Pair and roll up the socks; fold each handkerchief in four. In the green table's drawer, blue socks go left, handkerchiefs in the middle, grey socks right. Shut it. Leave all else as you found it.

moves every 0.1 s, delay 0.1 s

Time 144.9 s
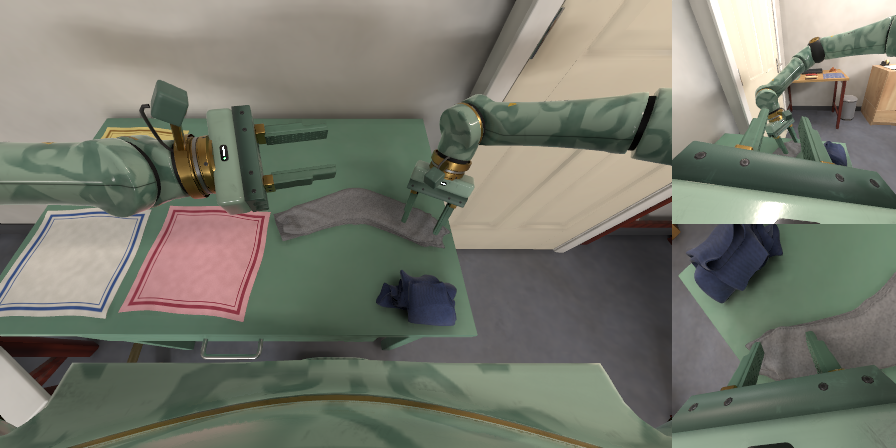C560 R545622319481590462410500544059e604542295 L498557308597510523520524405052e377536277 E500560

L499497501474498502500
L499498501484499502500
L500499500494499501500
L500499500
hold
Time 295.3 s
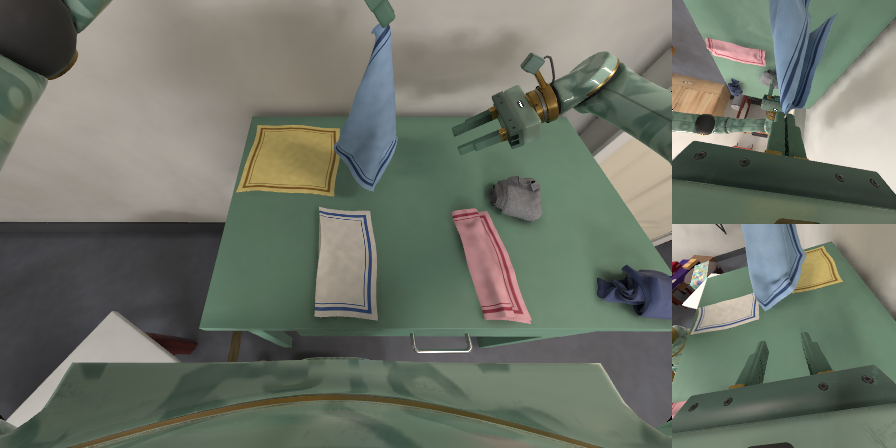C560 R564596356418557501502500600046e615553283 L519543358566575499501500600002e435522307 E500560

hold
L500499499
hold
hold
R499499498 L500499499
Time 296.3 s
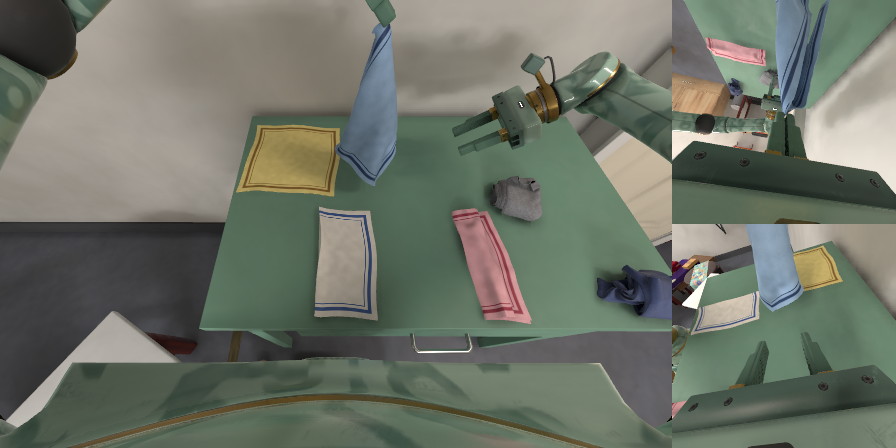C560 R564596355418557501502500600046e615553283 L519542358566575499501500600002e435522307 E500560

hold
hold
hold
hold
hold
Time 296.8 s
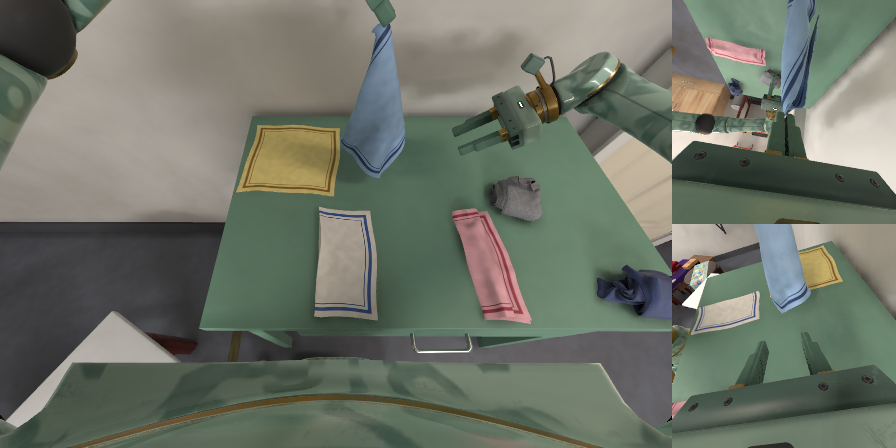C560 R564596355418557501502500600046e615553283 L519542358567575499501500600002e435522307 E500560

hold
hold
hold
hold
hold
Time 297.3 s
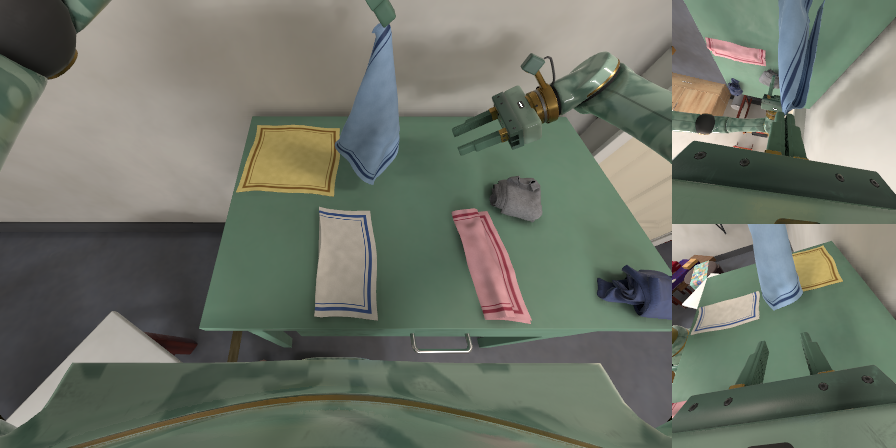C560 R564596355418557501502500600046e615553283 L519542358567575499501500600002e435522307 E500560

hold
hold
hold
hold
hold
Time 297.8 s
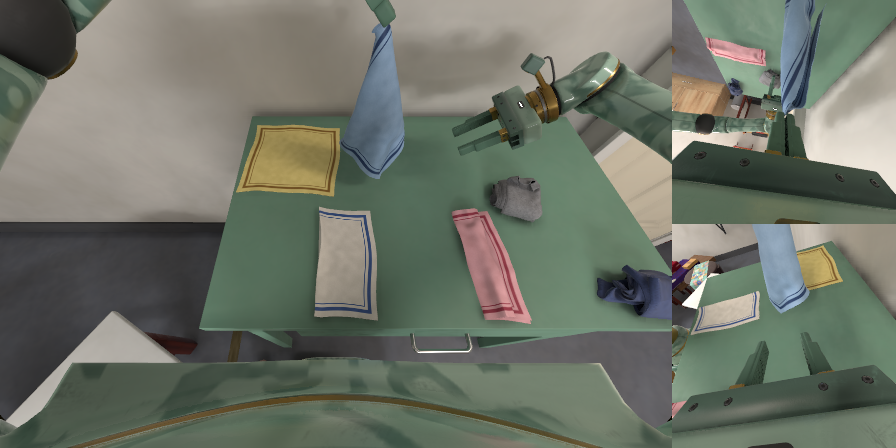C560 R564596355418557501502500600046e615553283 L519542358567575499501500600002e435522307 E500560

hold
hold
hold
hold
hold
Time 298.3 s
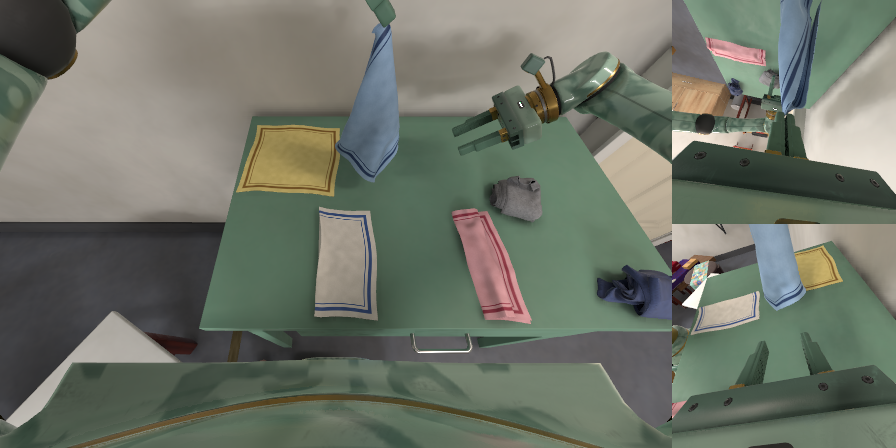C560 R564596355418557501502500600046e615553283 L519542358567575499501500600002e435522307 E500560

hold
hold
hold
hold
hold
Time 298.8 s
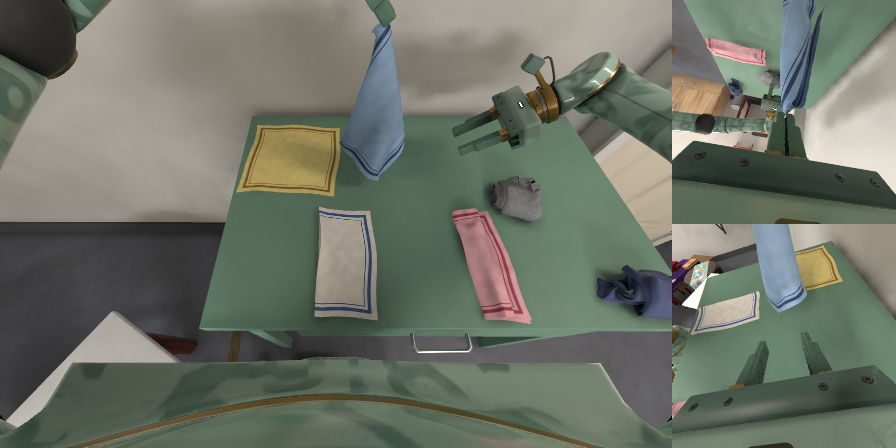C560 R564596355418557501502500600046e615553283 L519542358567575499501500600002e435522307 E500560

R498498498 L499500498502504501500
R497497496 L498500496503507502500
R496496494 L497500495504510503500
R494495492 L496501494505513504500e510504501
R494494492 L496501493506515505500e512503501
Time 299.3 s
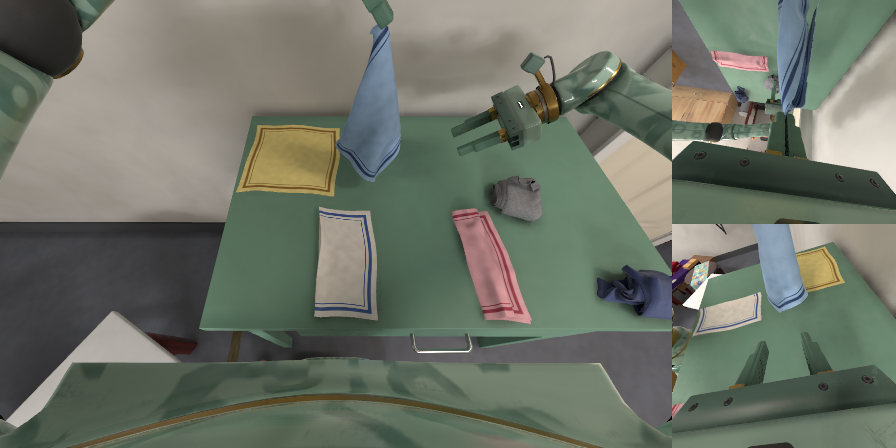C560 R562594353418557501502500600046e617552281 L518543356563578494516495599002e437522308 E500560

R494495492 L495502494506515506500
R493495492 L495501494507515506500
R493495491 L495501493506514505500
R493494491 L495501493506514505500
R493495491 L494502493506515505500
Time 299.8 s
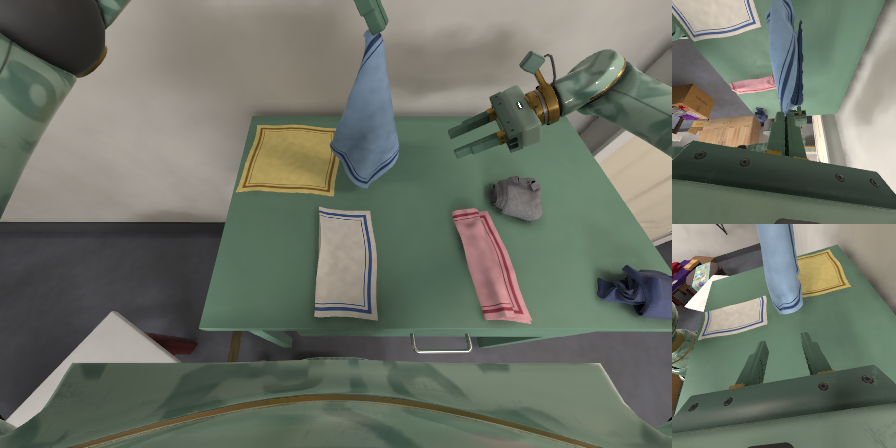C560 R558592349418557501502500600046e620552278 L515544353552584488543487589002e442521307 E500560

R493495492 L494502493506514505500
R492495491 L494501493506514505500
R492495491 L494501492506515505500
R492496491 L494501492506515505500
R492496492 L494501493507514504500
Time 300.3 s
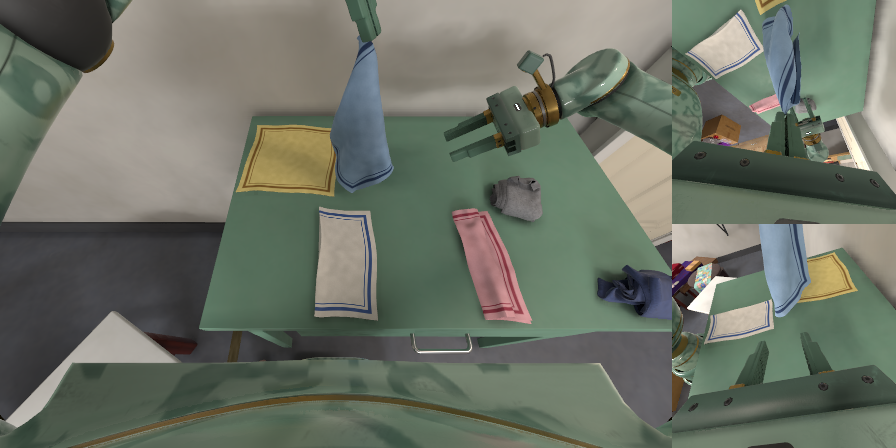C560 R554590345418557501502500600046e622551275 L512545350540590485567483573002e444520307 E500560

R492495491 L494501493508514502500
R492495491 L494501493508515500500
R491496491 L494500493507515499500
R491496491 L494501493507514499500
R491496491 L493501492508514499500
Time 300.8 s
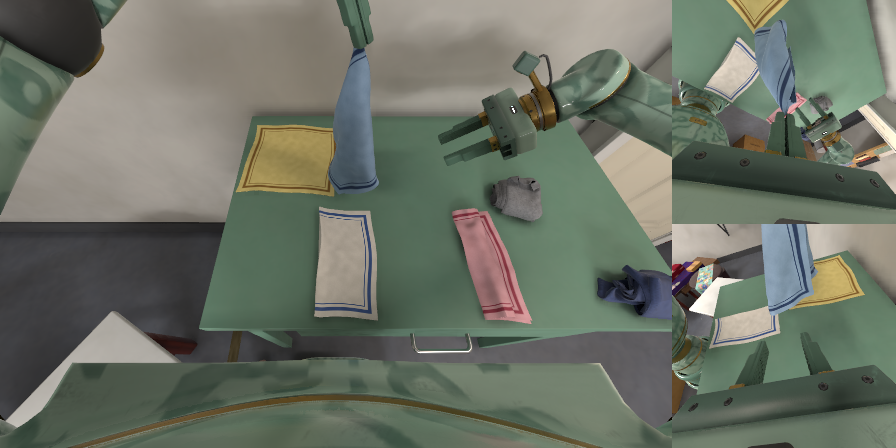C560 R550588340418557501502501600046e624550273 L509546346535593488583475549002e439522308 E500560

R491496490 L493500492508515499500
R491496490 L493501492508515499500
R491496491 L493501492507514499500
R490496491 L493501492507514499500
R490496490 L493501492508514499500
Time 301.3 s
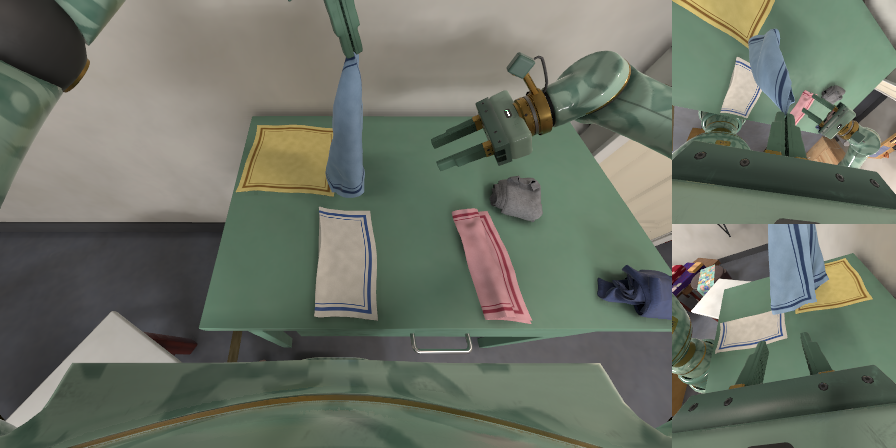C560 R545586336418557501502501600046e625550271 L505546342534594492592468521002e433526308 E500560

R490496490 L493501491508514499500
R492497492 L494500492506512500500
R494498494 L496500495504509500500
L498500497
hold
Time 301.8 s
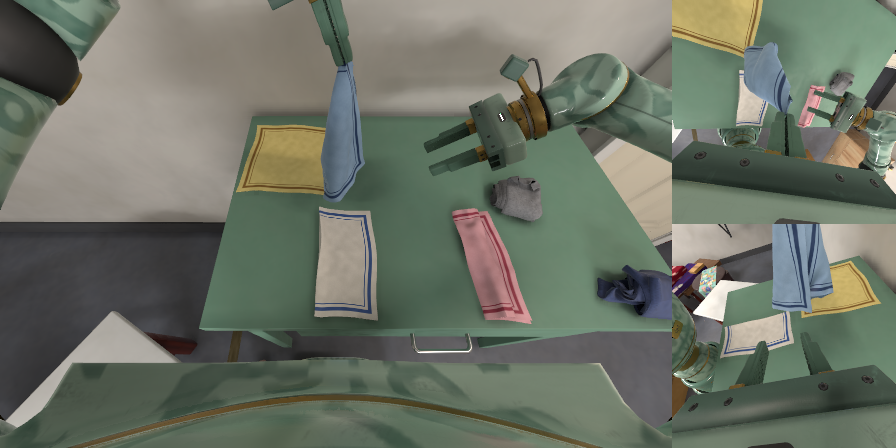C560 R541585332418557501502501600046e626550270 L502547339534594495594466500002e429529308 E500560

hold
hold
hold
hold
hold
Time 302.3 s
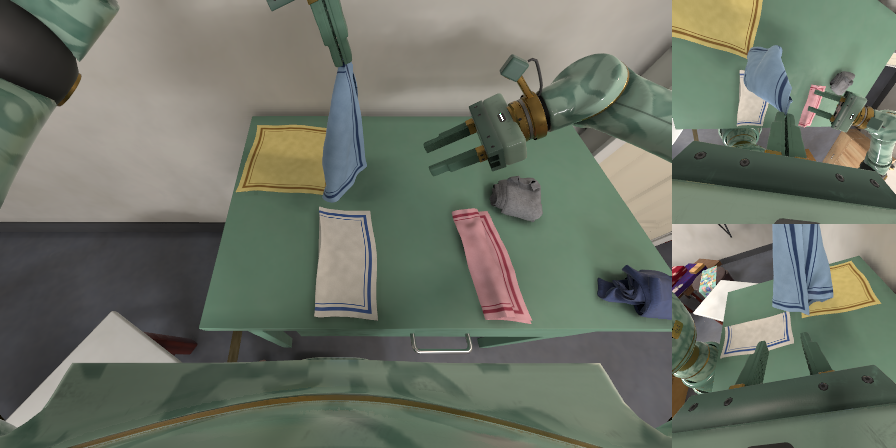C560 R541585332418557501502501600046e626550270 L502547339534594495594466500002e429529308 E500560

hold
hold
hold
hold
hold
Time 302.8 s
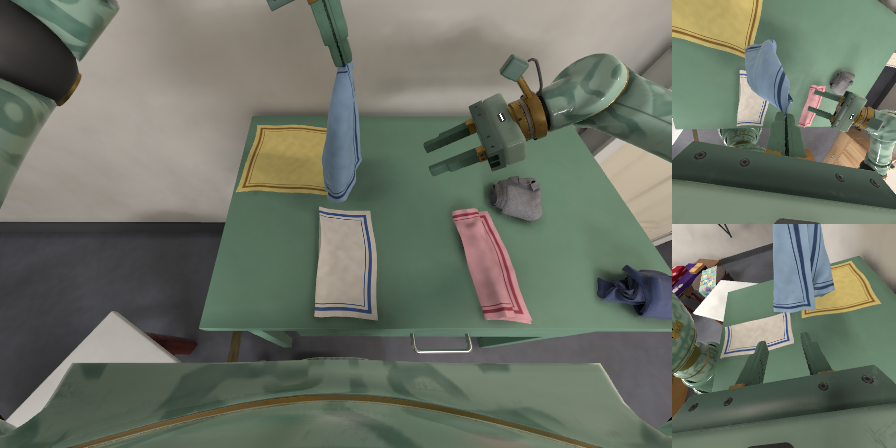C560 R541585332418557501502501600046e626550270 L502547339534594495594466500002e429529308 E500560

hold
hold
hold
hold
hold
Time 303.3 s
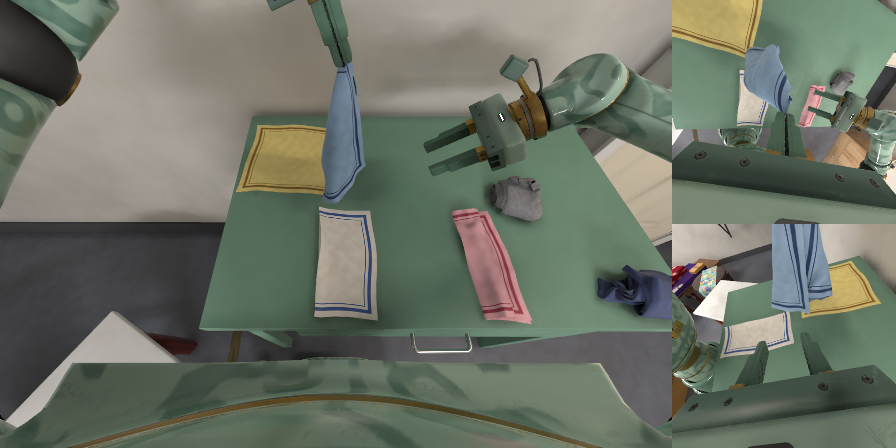C560 R541585332418557501502501600046e626550270 L502547339534594495594466500002e429529308 E500560

hold
hold
hold
hold
hold
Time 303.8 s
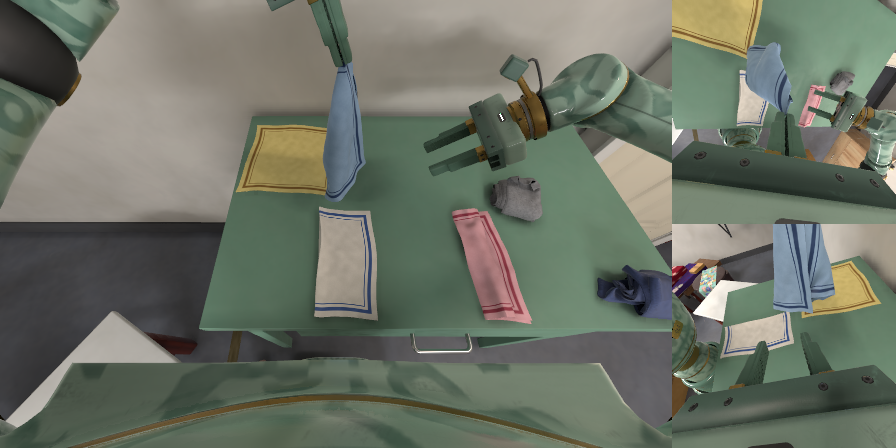C560 R541585332418557501502501600046e626550270 L502547339534594495594466500002e429529308 E500560

hold
hold
hold
hold
hold
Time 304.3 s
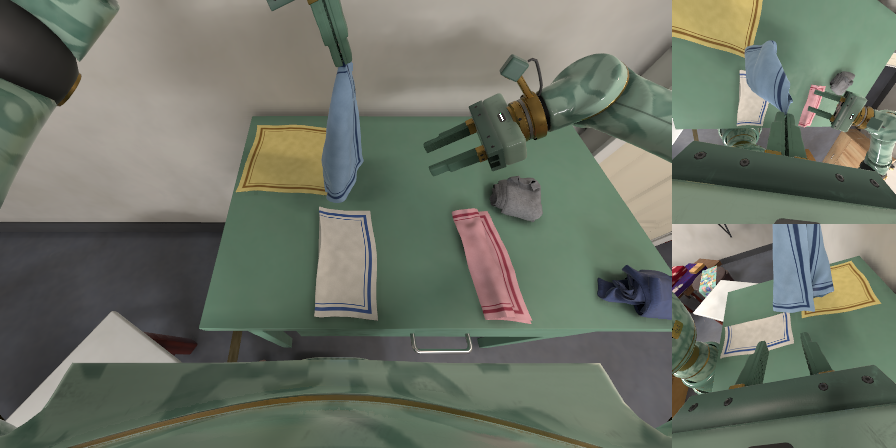C560 R541585332418557501502501600046e626550270 L502547339534594495594466500002e429529308 E500560

hold
hold
hold
hold
hold
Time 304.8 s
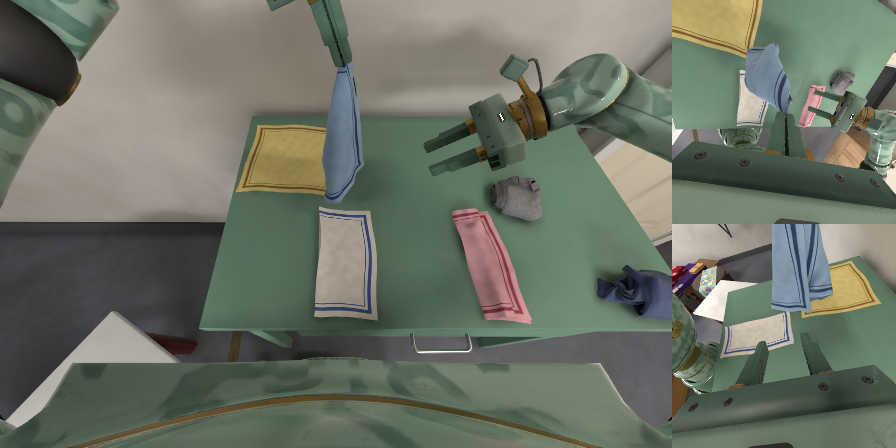C560 R541585332418557501502501600046e626550270 L502547339534594495594466500002e429529308 E500560

hold
hold
hold
hold
hold
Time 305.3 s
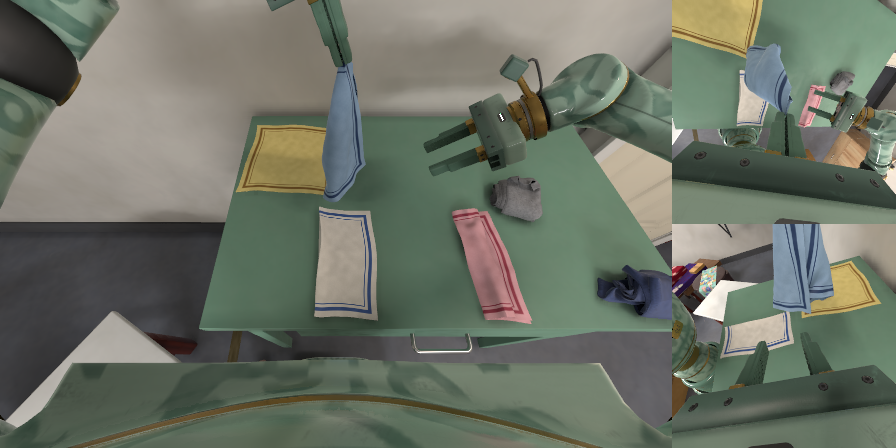C560 R541585332418557501502501600046e626550270 L502547339534594495594466500002e429529308 E500560

hold
hold
hold
hold
hold
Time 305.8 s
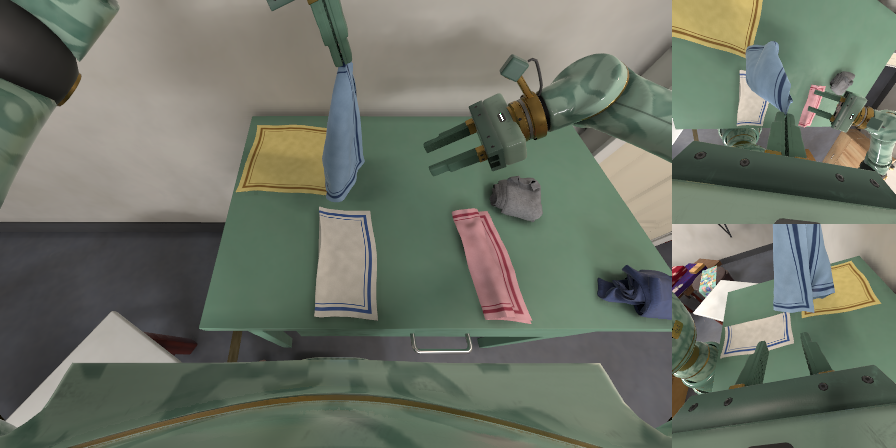C560 R541585332418557501502501600046e626550270 L502547339534594495594466500002e429529308 E500560

hold
hold
hold
R496502503501498500500
R491504507501496500500
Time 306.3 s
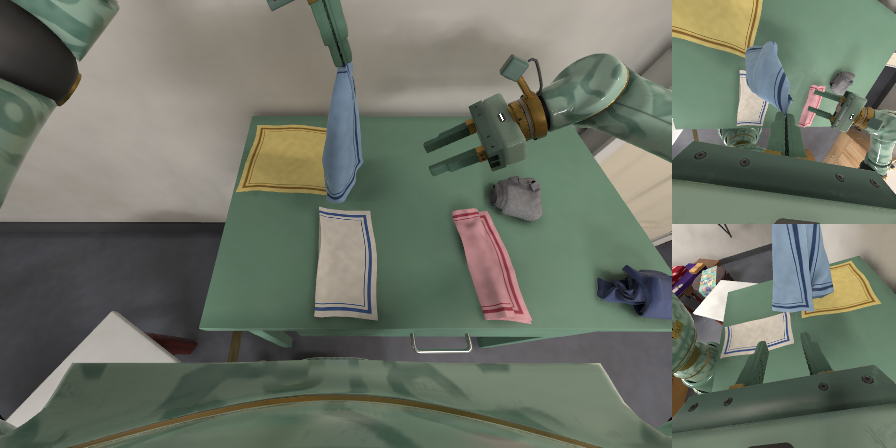C560 R540585333418557501501500600046e625550271 L502547339534594495594466500002e429529308 E500560

R486507511500493500500
R483509514500491500497
R481509516500491500500
R481509516500491500500
R481510515500491500500
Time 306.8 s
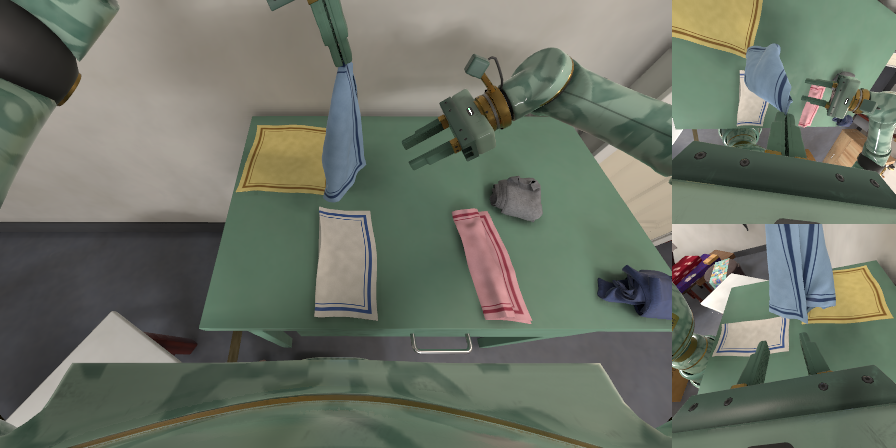C560 R532590340419557487485501599043e613554285 L502547339534594495594466500002e429529308 E500560

R481510515501491499500
R481510516501491499500
R482509516500491500500
R485508513500493500500
R489505508500495499500
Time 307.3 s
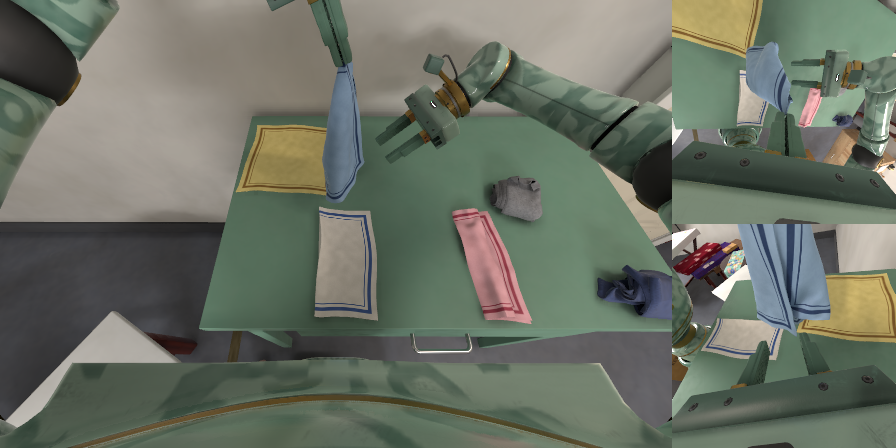C560 R522595348422557474469501595043e596555297 L502547339534594495594466501002e429529308 E500560

R494502504 L500499499
R498500501501499500500
hold
hold
hold
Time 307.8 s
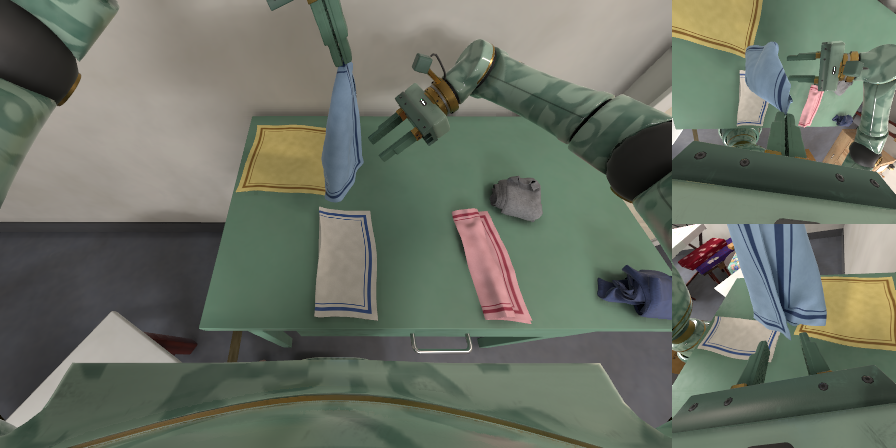C560 R520596350423557472466500594043e592554299 L502547339534594495594466500002e429529308 E500560

hold
hold
hold
R500500499
R497502498
R493504497
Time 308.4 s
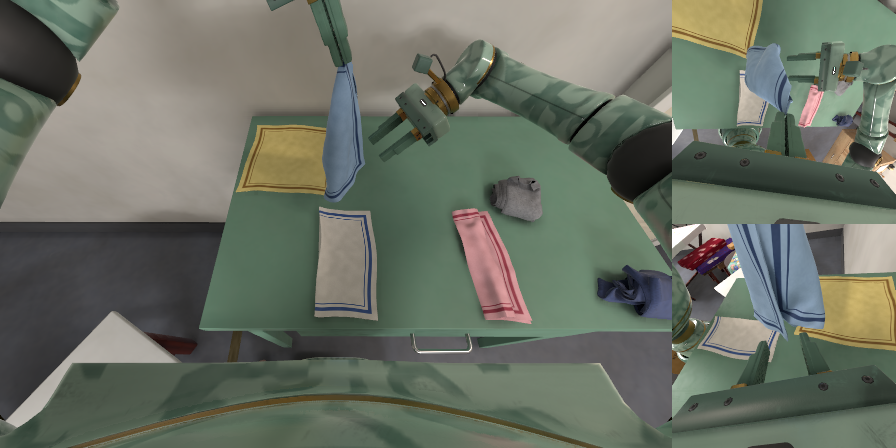C560 R520596349423557473466500594043e592555299 L502547339534594495594466500002e429529308 E500560

R489507496
R486509495
R485509494
R485509493
R488507495
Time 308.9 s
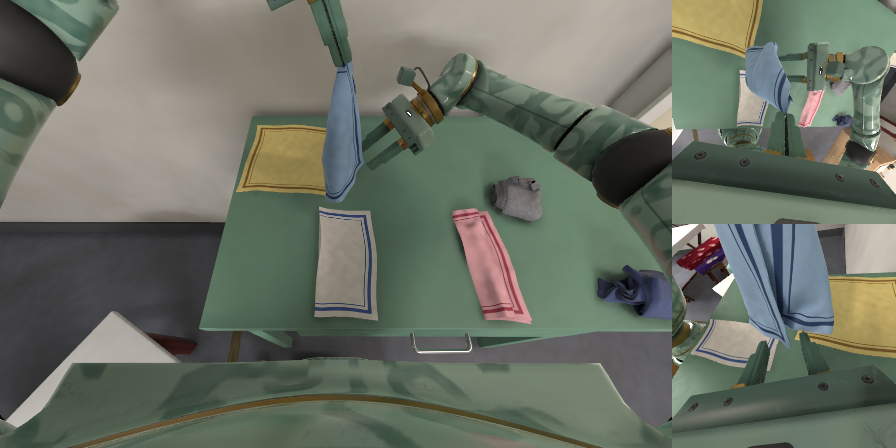C560 R513601347423557472466500594043e590558299 L502547339534594495594466500002e429529308 E500560

R491505496
R495502498
hold
hold
R500499499500500500477
hold
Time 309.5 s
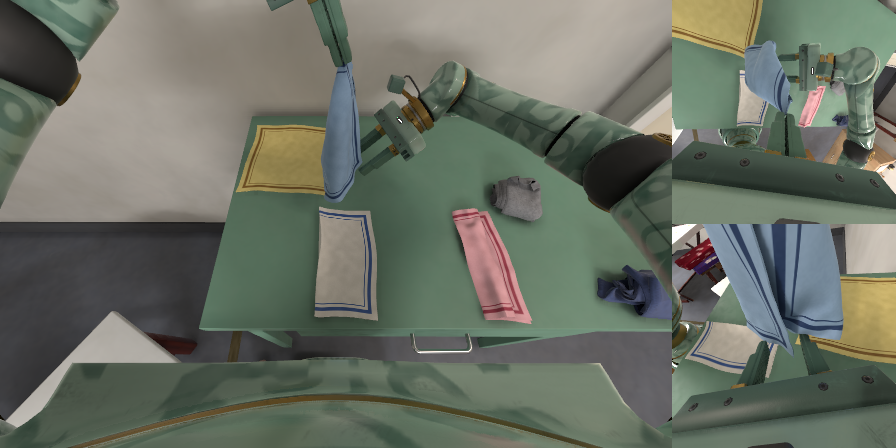C560 R511602346423557472466500594043e589559299 L502547339534594495594466500002e429529308 E500560

R500500499
hold
R500500500500500500480
hold
R499499499
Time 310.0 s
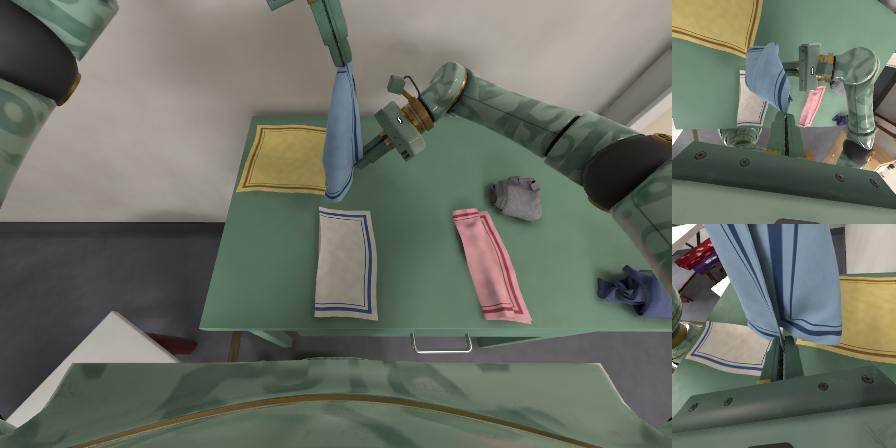C560 R511603346423557472466500594002e589559299 L502547339534594495594466500002e429529308 E500560

hold
hold
hold
hold
hold
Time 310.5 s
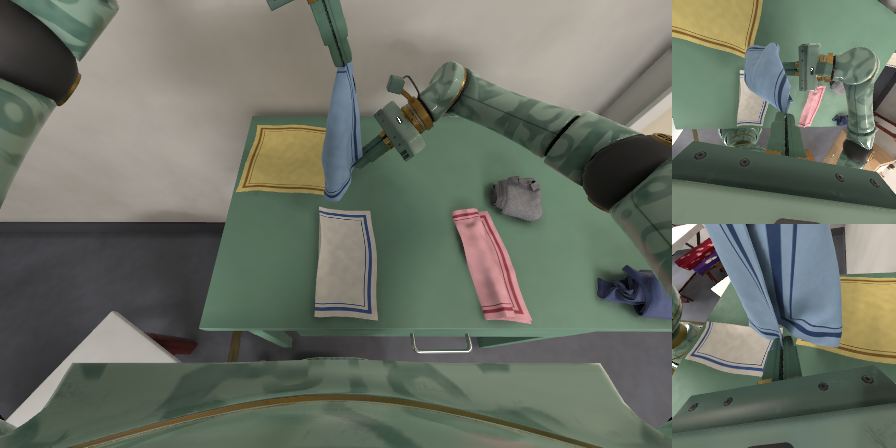C560 R510602346423557472466500594002e589559299 L502547339534594495594466500002e429529308 E500560

hold
hold
R503497495500503498500
R508494490501506495500 L499500500501501500500
R513490484501509492500 L498500500501500501500
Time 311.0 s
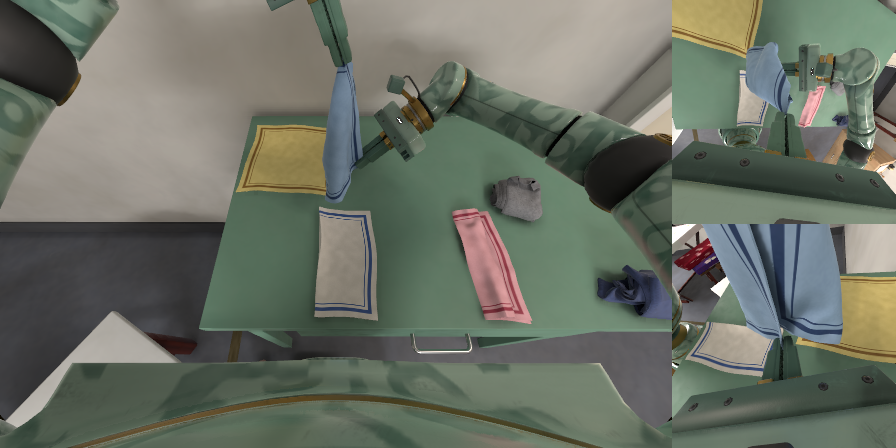C560 R511602345424559475469501595002e594558297 L502547339534594495594466500002e429529308 E500560

R515487481501512490500 L497500499501500502500
R515485479501513489500 L496500499
R514485479501513488500 L496500500501500501500
R512487480501513488500 L497501500500500502500
R511488481501513488500e518477490 L497501500500500502500
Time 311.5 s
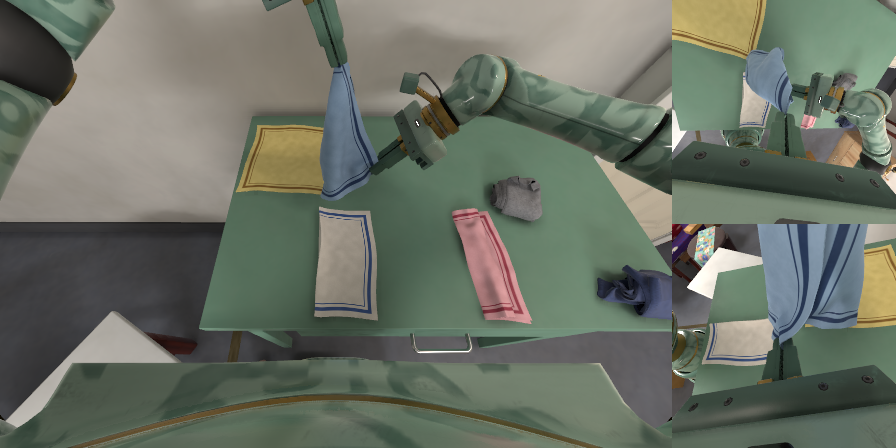C560 R519595335433574493492502600002e610550289 L500547340532595496595468500002e428528308 E500560

R509488481501513489500 L497501499501500501500
R506487481500513489500 L496501499501500501500
R503488482498513489500 L496501500501500502500
R501489483496513489500 L497501500
R500490483495514490500 L497502500
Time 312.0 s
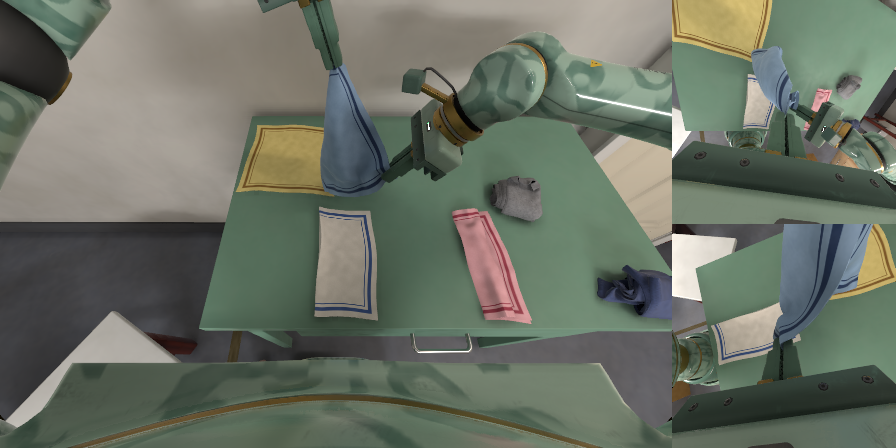C560 R522590326448585506514501599002e614541287 L499548340529596497596471500002e427528308 E500560

R499490483495514490500 L496503500500500501500
R498490483495513490500 L496503499501500502500
R497490483495513489500 L497503499
R497491483494513489500 L497503499501500501500
R496491484494514490500 L497504498501500501500
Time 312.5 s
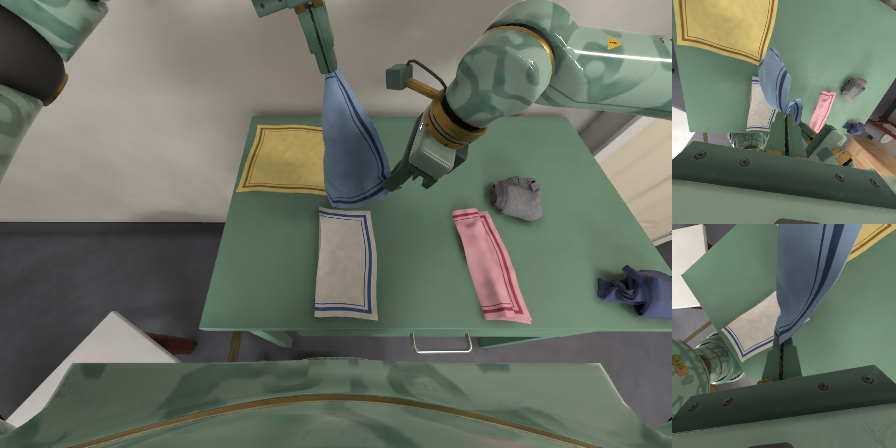C560 R521584316469595509541505591002e607531292 L497550340527596498596473500002e426529307 E500560

R495490483495514490500 L497505498501500502500
R495490483495513490500 L496504498
R495491484494513490500 L496504498500500501500
R494491484494513490500 L496505499500500501500
R494490483495514490500 L496506499501500502500
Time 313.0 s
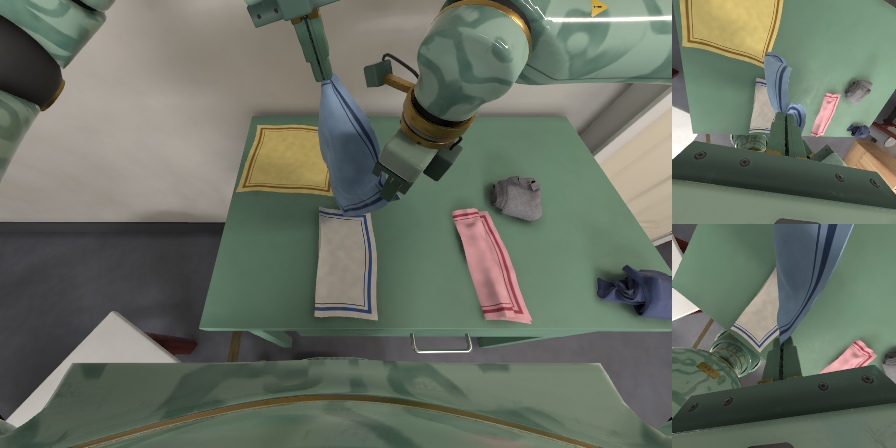C560 R519579307489599504564504577002e596523299 L495553339524597499597476500002e424530307 E500560

R493489482495514490500 L496505498
R491488481494513492500 L495505497501500502500
R488487481493514493500 L494506497500500502500
R485487482492515495500 L494508498500500503500
R481486482492515496500 L493509497500500503500
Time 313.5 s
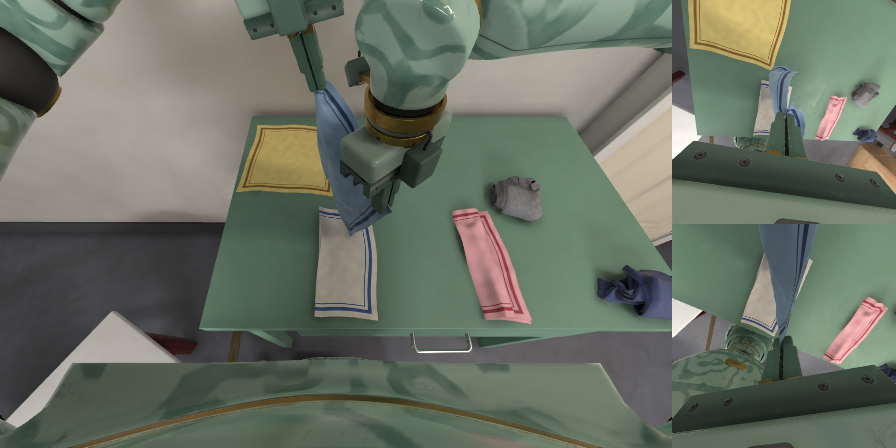C560 R513573298504600493582500557002e583518303 L492556339521598500598479500002e422532307 E500560

R478485481492515496500 L493509496500500503500
R476485481492515496500 L492509495500500503500
R474487481492515496500 L492510495500500503500
R474490482492515496500 L493510495500500503500
R475494482492515496500 L494510494500500503500
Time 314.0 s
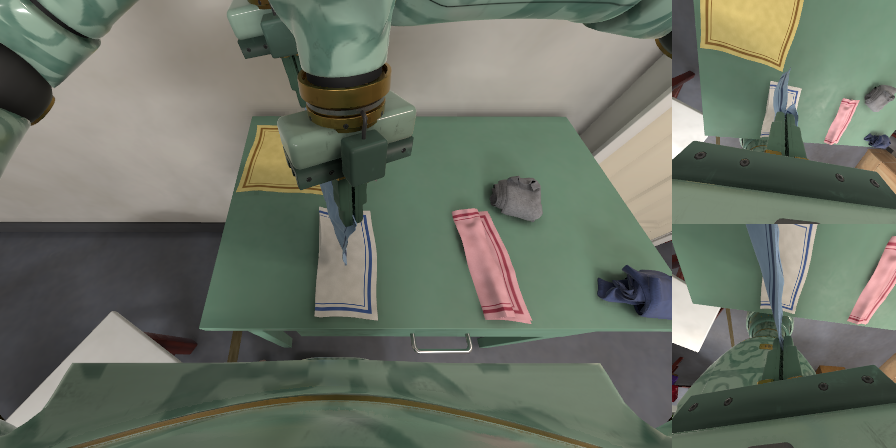C560 R501565288508597476595500532002e567518306 L489562337516599500599484500002e419534306 E500560

R475497481492515496500 L494510493500500504500
R475499480493515496500 L493510492500500504500
R476501482494515496500 L494509491500501504500
R480502485495513496500 L495507492500501504500
R485502488496509497500 L497505494501500503500
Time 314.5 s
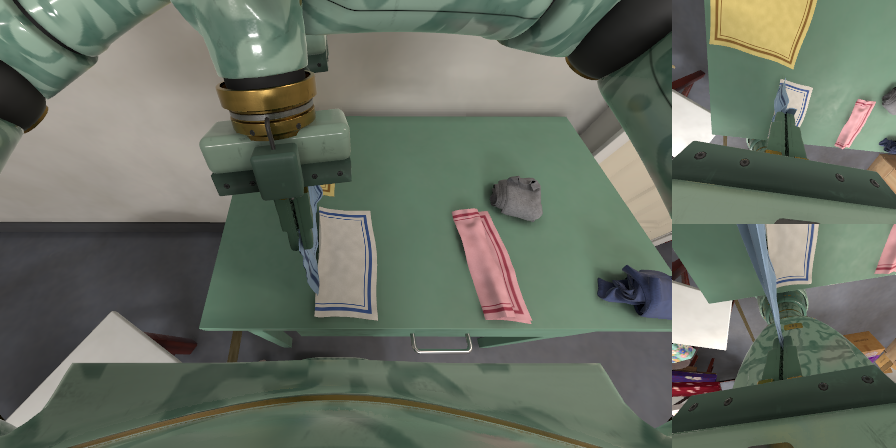C560 R487565279507592462600494505002e555523307 L485567332509600499600491499002e417535305 E500560

R492501492 L499503497
R498500495499501500500 L499501500501500501500
hold
hold
hold
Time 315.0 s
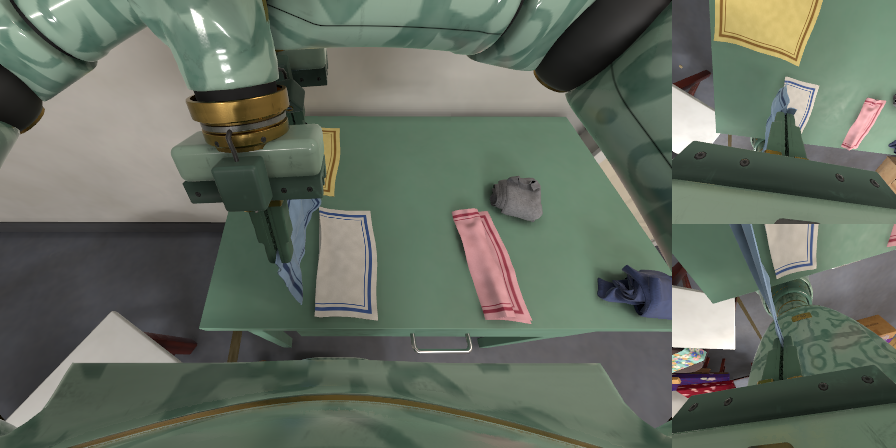C560 R484565276506591460600492499002e552525307 L485569331507600499600493499002e416535305 E500560

hold
R501500498
hold
hold
hold
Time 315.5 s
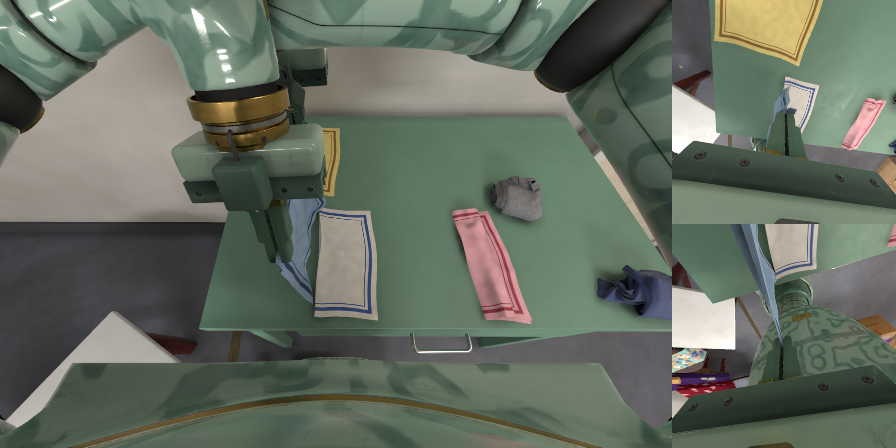C560 R484565277506591460600492499002e552525307 L485569331507600499600493499002e416535305 E500560

hold
L500499502
hold
hold
hold
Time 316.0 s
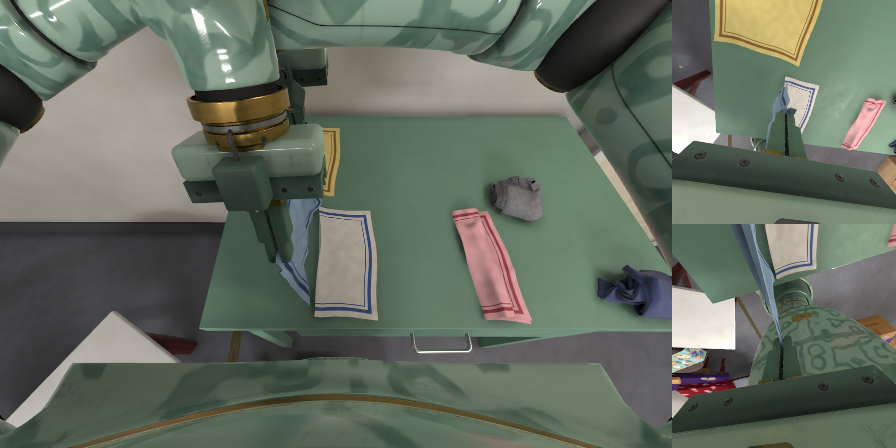C560 R484565277506591460600492499002e552525307 L485569331507600499600493499002e416534305 E500560

hold
hold
hold
hold
hold
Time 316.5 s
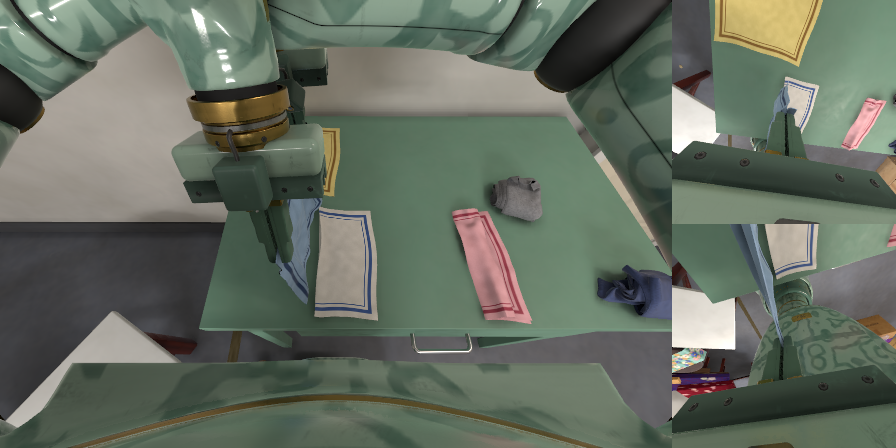C560 R484565277506591460600492499002e552525307 L485569331507600499600493499002e416534305 E500560

hold
hold
hold
hold
hold
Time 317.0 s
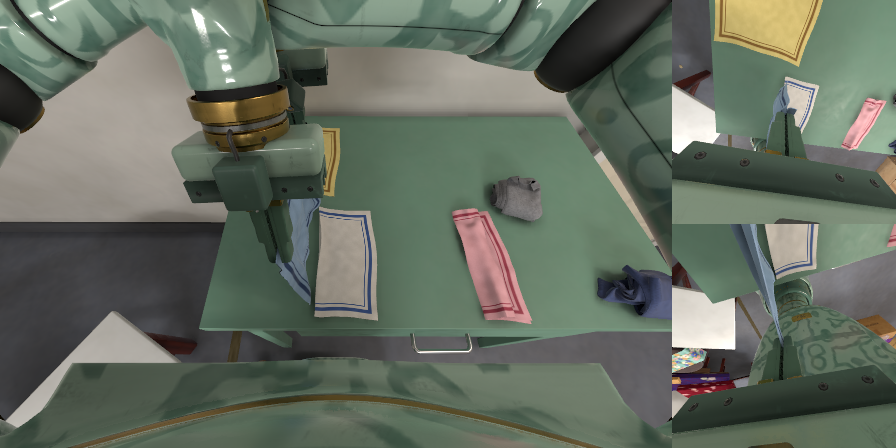C560 R484565277506591460600492499002e552525307 L485569331507600499600493499002e416534305 E500560

hold
hold
hold
hold
hold
